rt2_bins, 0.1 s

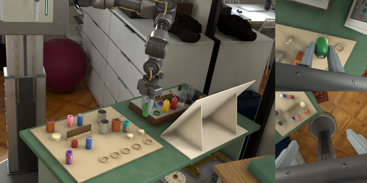R 383 -53 509, 0 0 -100, 0 -100 0, 110. L 464 474 128, 0 0 -100, 94 34 0, 28. Base. Camera 1734 -133 925, -82 36 -46, 34 93 12

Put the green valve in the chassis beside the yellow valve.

0 128 128 128 128 128 128 0 117 143 128 128 128 128 255 128 128 128
